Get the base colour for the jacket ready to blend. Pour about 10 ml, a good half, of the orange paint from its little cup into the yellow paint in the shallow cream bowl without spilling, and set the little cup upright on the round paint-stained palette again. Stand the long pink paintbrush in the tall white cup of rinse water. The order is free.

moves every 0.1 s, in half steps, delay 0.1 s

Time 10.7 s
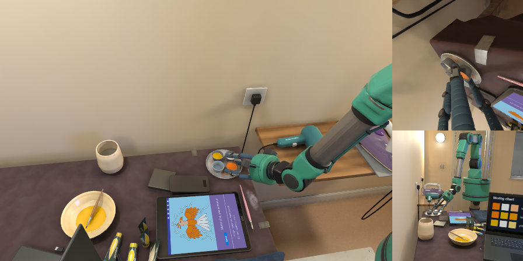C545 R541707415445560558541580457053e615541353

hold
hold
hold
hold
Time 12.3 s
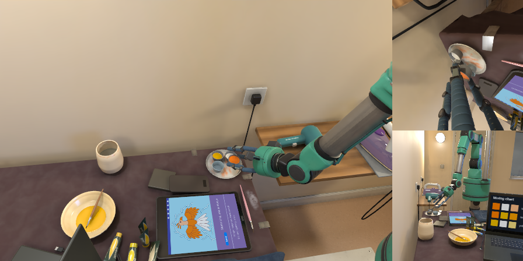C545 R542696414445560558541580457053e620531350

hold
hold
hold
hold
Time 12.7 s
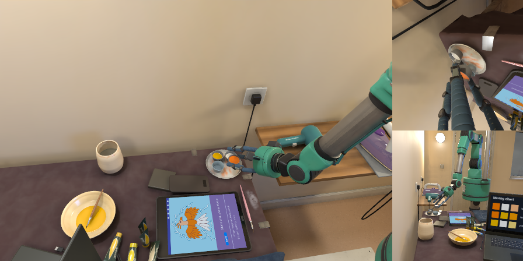C545 R542696414445560558541580457053e620531350

hold
hold
hold
hold
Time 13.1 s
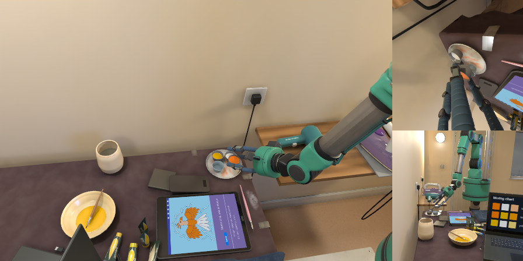C545 R542696414445560558541580457053e620531350

hold
hold
hold
hold
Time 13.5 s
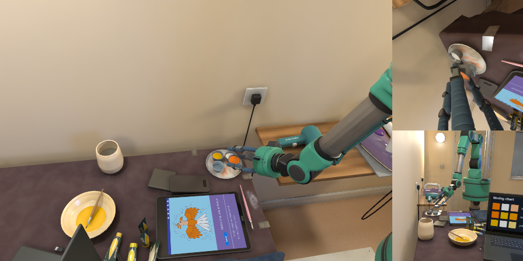C545 R542696414445560558541580457053e620531350

hold
hold
hold
R495494497
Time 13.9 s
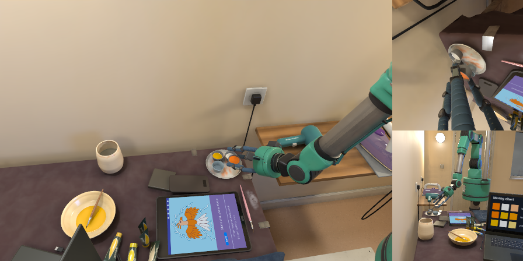C545 R542696414445560558541580457053e620531350

R490490494500498500500
R480484489500496500500
R469478484500494500500
R454470477500492500500
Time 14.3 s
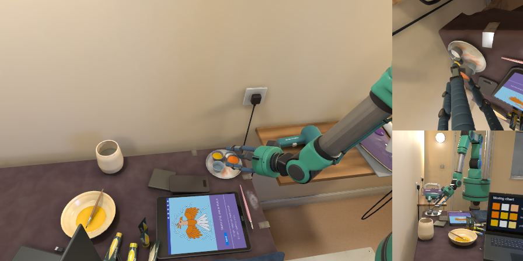C545 R540694413444560557542580457053e620530349

R443468472500490500500
R428470464500486500500
R414472457500484500500
R408478453498482501500
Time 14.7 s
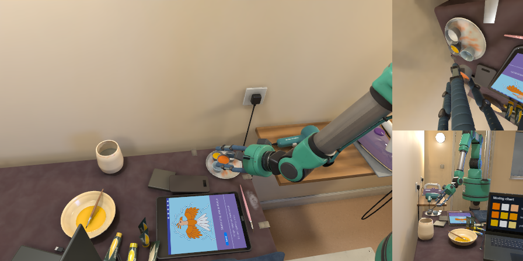C545 R526687406439560553546580462053e617527345

R406484451498478501500
R404490452499476502500
R404494452499478502500
R401496450498478501500
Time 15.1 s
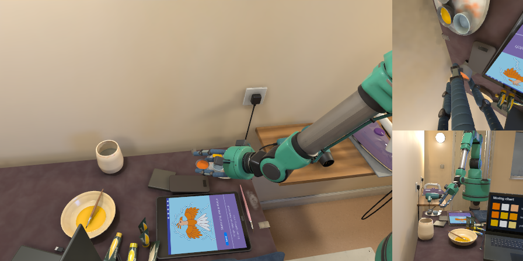C545 R508685397433560544550580467053e613528343

R401496450500478500500
R403498450500478500500
R403498450499478502500
R403498450499478502500
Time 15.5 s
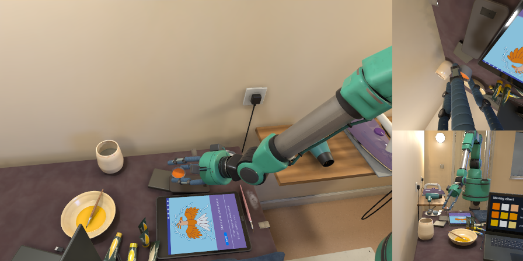C545 R487685387428560534555580475053e605532340

R403500450498480501500
R404500452500482500500
R406502451500484500500
R406504451499486502500
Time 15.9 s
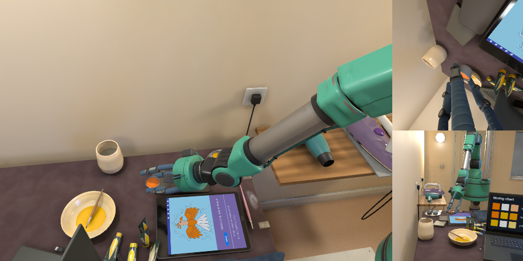C545 R466685376424560524558580483053e597538339

R406506451499488502500
R406510453500490500500
R411512456500492500500
R420514460501492502500
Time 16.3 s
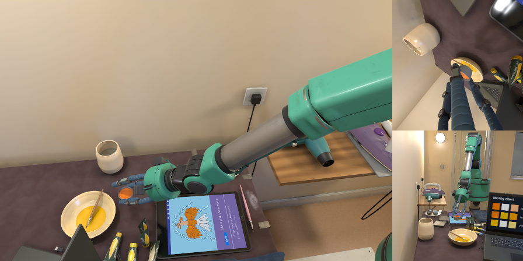C545 R446686366422560517559580488053e586546336

R433516467499494502500
R447516473498496501500
R459514480500496500500
R474510488
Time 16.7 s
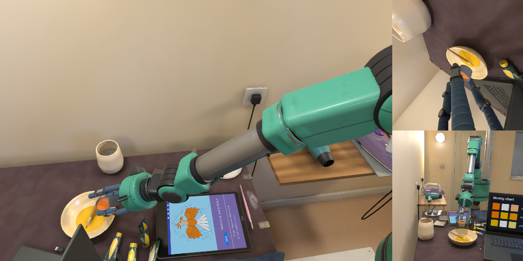C545 R431690358421560514559580490053e578554333

R486506494
R493500496
hold
hold
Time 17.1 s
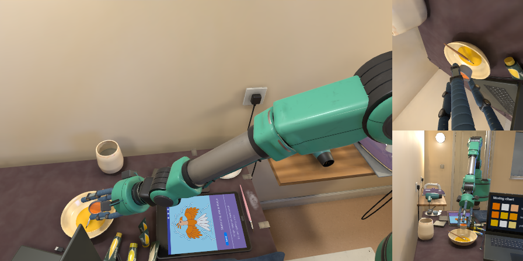C545 R427691357421560513559580490053e575558333

hold
hold
hold
hold
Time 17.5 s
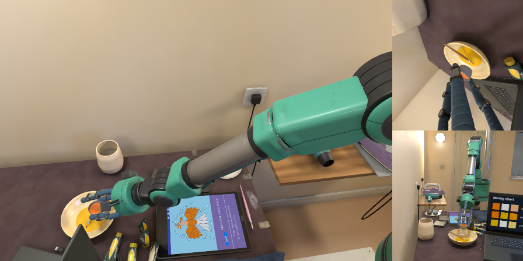C545 R427691357421560513559580491053e575558333

hold
hold
hold
hold
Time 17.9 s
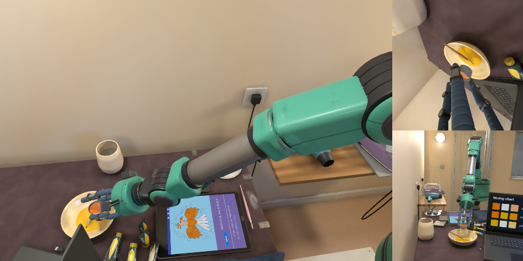C545 R427691357421560513559580491053e575558333

hold
hold
hold
hold
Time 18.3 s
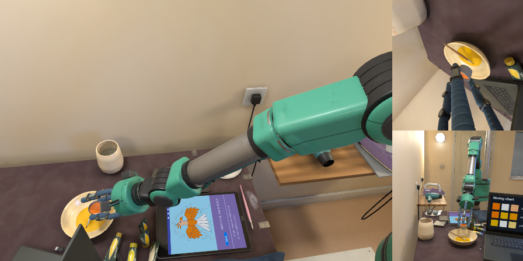C545 R427691357421560513559580491053e575558333

hold
hold
hold
hold
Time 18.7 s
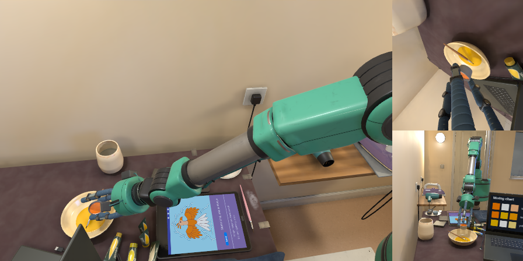C545 R427691357421560513559580491053e575558333

hold
hold
hold
hold
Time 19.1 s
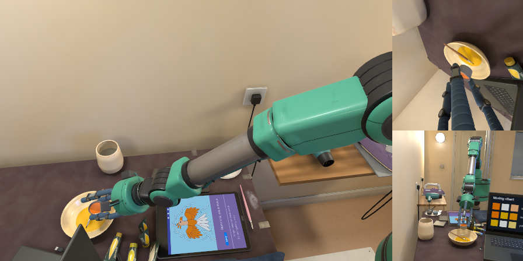C545 R427691357421560513559580491053e575558333

hold
hold
hold
hold
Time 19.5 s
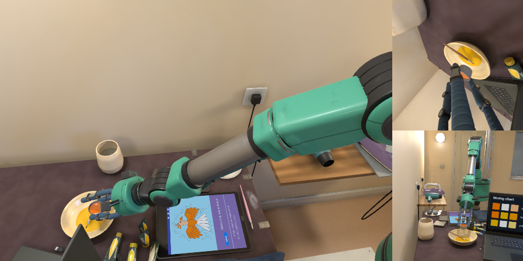C545 R427691357421560513559580491053e575558333

hold
hold
hold
hold
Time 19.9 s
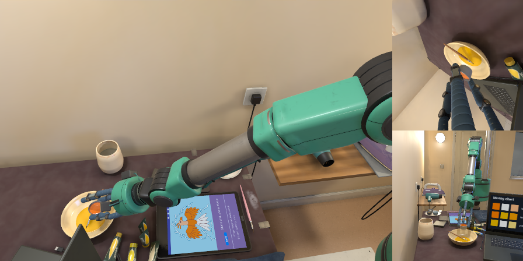C545 R427691357421560513559580491053e575558333

hold
hold
hold
hold
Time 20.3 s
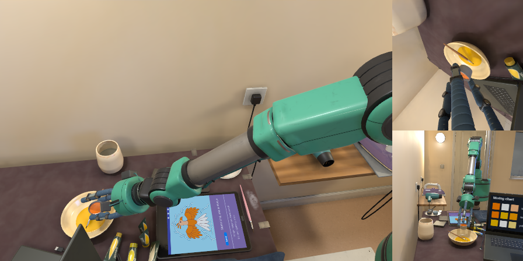C545 R427691357421560513559580491053e575558333

hold
hold
hold
hold
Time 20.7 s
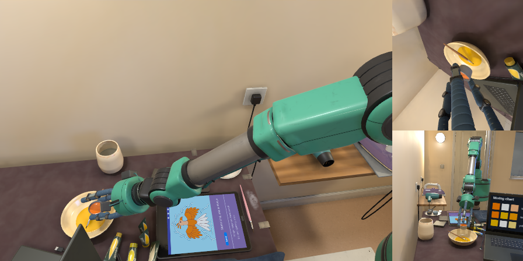C545 R427691357421560513559580491053e575558333

hold
hold
hold
hold
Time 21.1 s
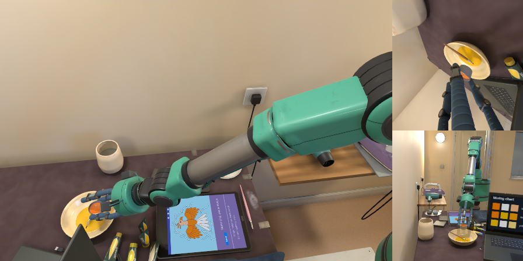C545 R427691357421560513559580491053e575558333

hold
hold
hold
hold
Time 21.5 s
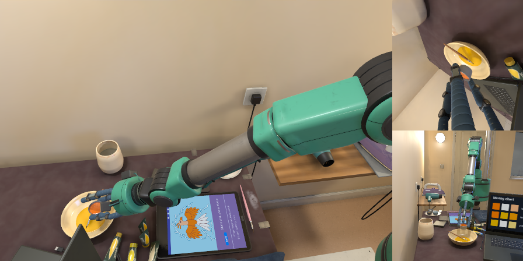C545 R427691357421560513559580491053e575558333

hold
hold
R500500500498498494500
R499504498497498488500
